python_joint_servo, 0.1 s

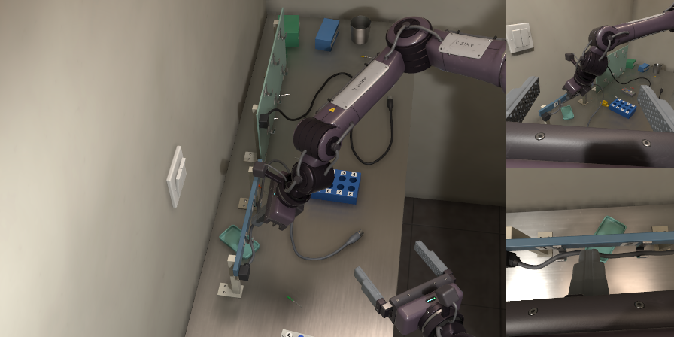R joints 72 41 -87 89 -55 -41 -48, 629 -190 966, 57 -8 -82, -13 -99 1, 0. L joints -14 26 22 144 -64 8 -131, 387 85 1219, 47 -88 -7, -88 -46 -9, 110. Torso joints 828. Camera 530 819 2381, 6 -63 -77, -100 -1 -7
right.servo_j([1.251, 0.716, -1.521, 1.558, -0.951, -0.709, -0.839])
right.gripper.move(0.000)
left.servo_j([-0.243, 0.462, 0.384, 2.515, -1.112, 0.131, -2.280])
left.gripper.move(0.110)
torso.move(0.828)

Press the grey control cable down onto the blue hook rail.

right.servo_j([1.233, 0.705, -1.540, 1.526, -0.896, -0.707, -0.875])
left.servo_j([-0.244, 0.462, 0.385, 2.516, -1.112, 0.132, -2.280])
